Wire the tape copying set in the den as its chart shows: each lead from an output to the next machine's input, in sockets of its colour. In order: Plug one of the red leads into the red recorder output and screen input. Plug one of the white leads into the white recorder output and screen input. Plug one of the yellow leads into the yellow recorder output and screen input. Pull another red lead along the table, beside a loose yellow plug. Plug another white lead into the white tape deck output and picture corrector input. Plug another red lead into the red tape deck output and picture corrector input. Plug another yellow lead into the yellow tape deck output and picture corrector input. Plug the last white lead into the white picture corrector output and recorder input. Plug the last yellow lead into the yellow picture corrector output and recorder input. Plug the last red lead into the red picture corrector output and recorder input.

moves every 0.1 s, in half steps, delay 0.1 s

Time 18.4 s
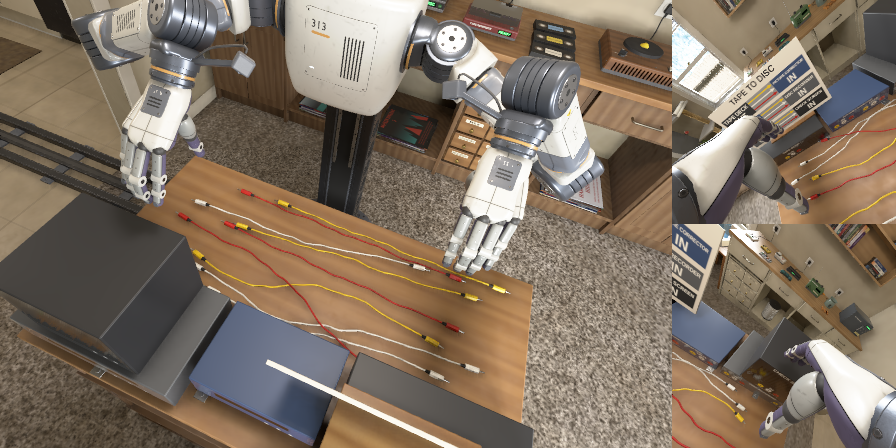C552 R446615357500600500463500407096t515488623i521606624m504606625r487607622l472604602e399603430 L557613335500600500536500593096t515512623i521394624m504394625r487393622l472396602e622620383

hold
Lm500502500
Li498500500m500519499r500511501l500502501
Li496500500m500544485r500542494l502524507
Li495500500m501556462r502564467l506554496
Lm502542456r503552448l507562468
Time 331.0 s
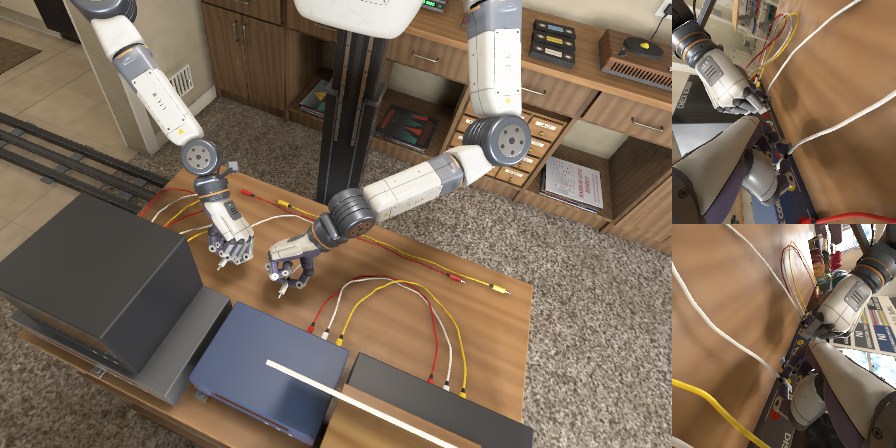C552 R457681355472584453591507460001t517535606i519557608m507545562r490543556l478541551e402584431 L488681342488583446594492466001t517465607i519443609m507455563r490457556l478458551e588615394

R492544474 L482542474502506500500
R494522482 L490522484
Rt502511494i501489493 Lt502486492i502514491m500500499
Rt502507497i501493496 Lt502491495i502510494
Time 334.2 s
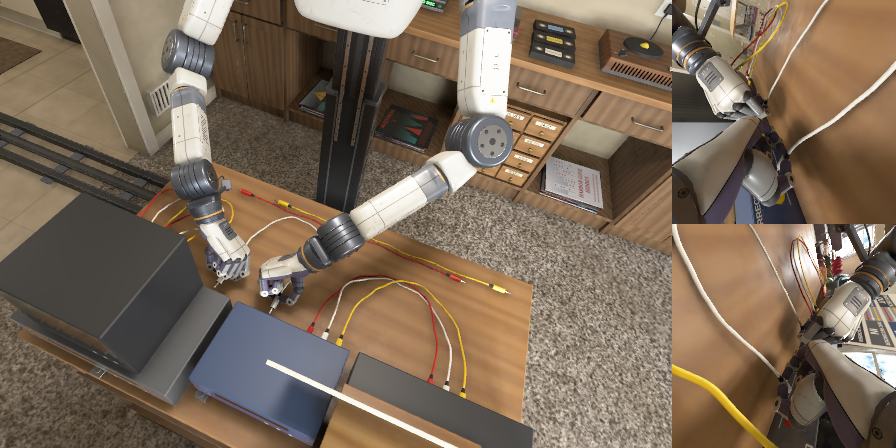C552 R456688351475585453592506462002t517534607i518557608m507545562r490543556l478541551e427625457 L485688338486584448592493462001t518466607i519444608m507455562r490457556l478458551e578614391

hold
hold
R500500500
hold
R498500494 L498500494
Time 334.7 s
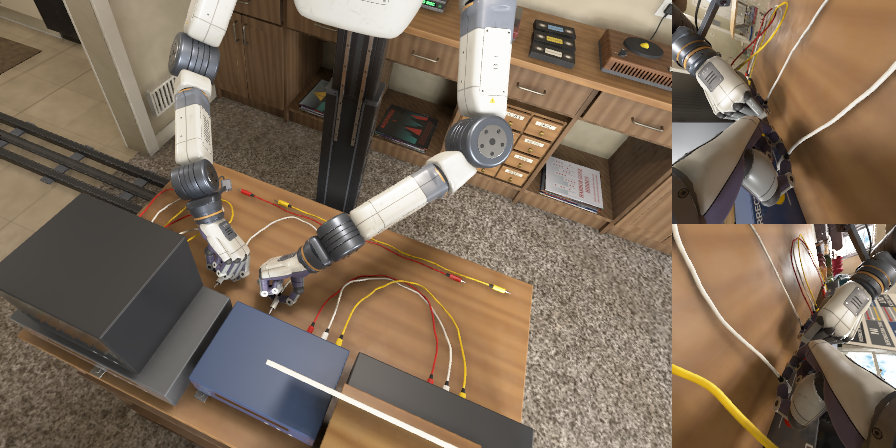C552 R455688351475585453592507462002t517534607i518557608m507545562r490543556l478541551e428626457 L485688338486584448592493462001t518466607i519444608m507455562r490457556l478458551e578615391

R496500486 L492498486
R496498480 L488498482
R496498480 L490498482
R494498486 L494500486
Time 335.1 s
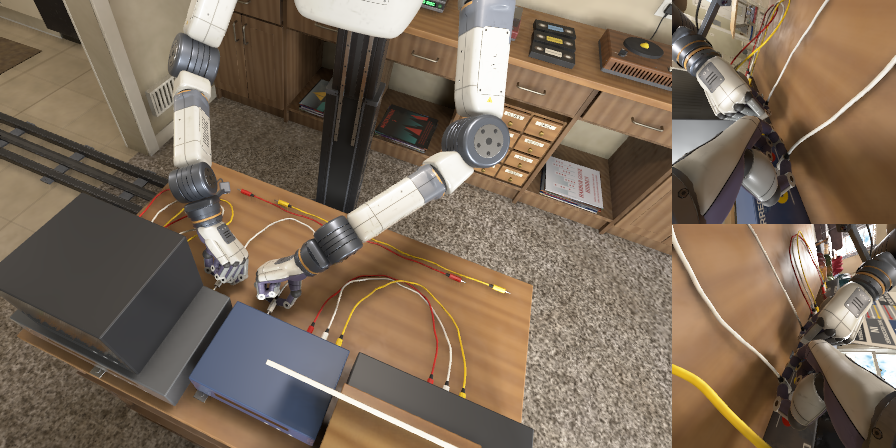C552 R455688348475585453592507462002t517534607i518557608m507545562r490543556l478541551e428625455 L483688336486584448592493462001t518466607i519444608m507455562r490457556l478458551e576614390

R496500490 L494500490
R498498494 L498500494
R498500496
hold
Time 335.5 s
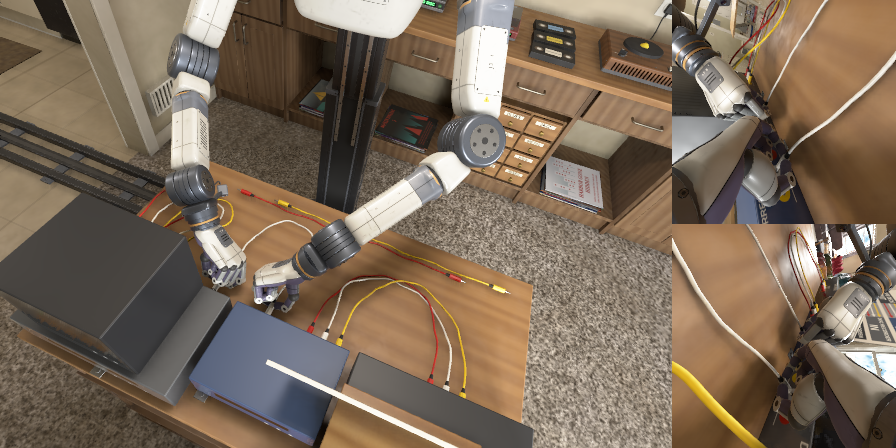C552 R454688346475585453592507462002t517534607i518557608m507545562r490543556l478541551e429625453 L483688334486584448592493462001t518466607i519444608m507455562r490457556l478458551e573614389

hold
hold
R500500498 L498500498
R498500496 L498500496
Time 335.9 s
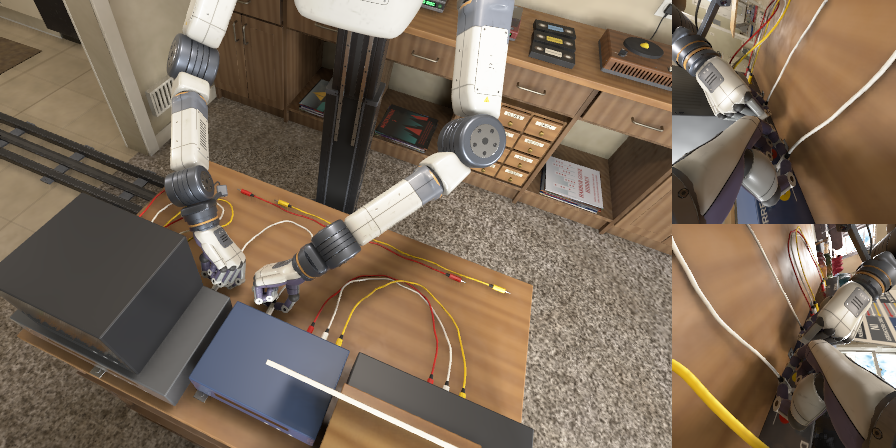C552 R454688346475585453592507462002t517534607i518557608m507545562r490543556l478541551e429625453 L483688334486584448592493462001t518466607i519444608m507455562r490457556l478458551e573614389

L498500496
hold
hold
R498500496 L498500490t501489495i501510494
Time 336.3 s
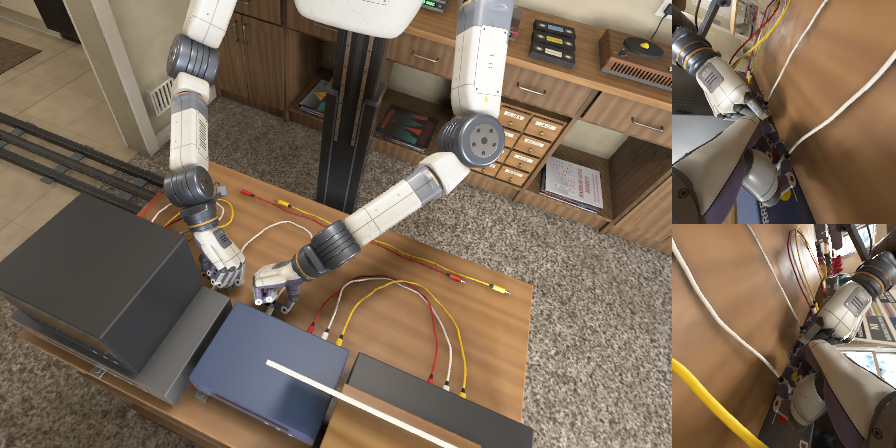C552 R454688346475585453592507462002t517534607i518557608m507545562r490543556l478541551e429624452 L482688334486584448592493462001t518466607i519444608m507455562r490457556l478458551e573613389

L496500486t502488494i502511493
R498502494 L496500486t502486493i503512492
R498502496 Lt502485491i503513491
Lt500483491i502515491
